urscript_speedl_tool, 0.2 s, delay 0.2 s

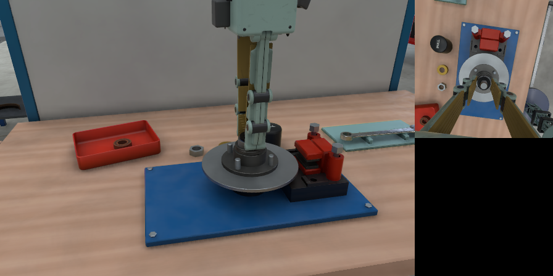R 67 244 525, 0 100 0, 17 0 -99, 40. Camera 372, -1 44 90, 100 3 0

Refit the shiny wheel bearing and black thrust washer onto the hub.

speedl(in_tool([0.000, 0.000, 0.035, 0.00, 0.00, 0.00]), a=5)
rq_move(202)
